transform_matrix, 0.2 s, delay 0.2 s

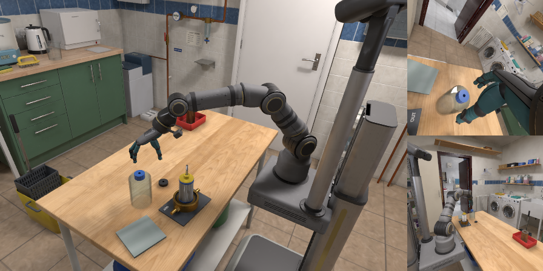R 477 420 1026, -1 0 -100, 73 69 -1, 71, tips 13 -3 105, 18 81 106, 3 81 105. Base. Camera -34 975 1558, 41 -76 -50, -86 -50 6
matrix: -0.688 0.726 -0.009 0.477 0.726 0.688 -0.003 0.420 0.004 -0.009 -1.000 1.026; gripper: 0.071; thumb: 0.013 -0.003 0.105; index: 0.018 0.081 0.106; middle: 0.003 0.081 0.105
base: 0.000 0.000 0.000

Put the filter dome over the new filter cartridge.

matrix: -0.699 0.715 0.002 0.507 0.715 0.699 -0.001 0.434 -0.002 0.001 -1.000 0.994; gripper: 0.072; middle: 0.003 0.082 0.105
